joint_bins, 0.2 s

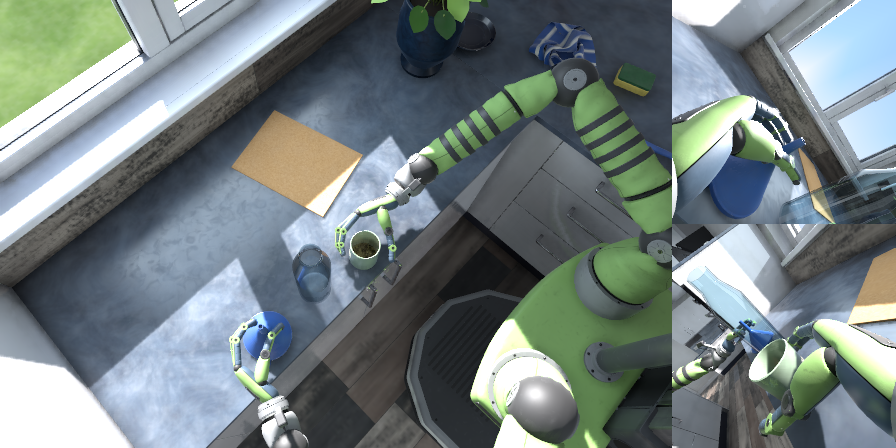R joints 11 66 38 100 59 23 -63, 529 202 41, -57 75 -34, 80 61 0, 104, tips 15 -19 143, 23 100 144, 6 101 144. L joints -74 -68 -103 112 48 22 -55, 560 497 90, 54 -84 0, -84 -54 0, 44, tips 15 -11 147, 23 -70 144, 6 -70 143. Torso joints 469. Camera 331 520 1138, 26 -27 -93, -71 -71 1

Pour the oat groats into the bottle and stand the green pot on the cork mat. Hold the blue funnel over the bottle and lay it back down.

128 128 128 128 128 128 128 209 128 132 128 128 124 128 128 124 128 128 128 128 128 128 128 128 80 127 125 128 128 132 128 128 132 128 128
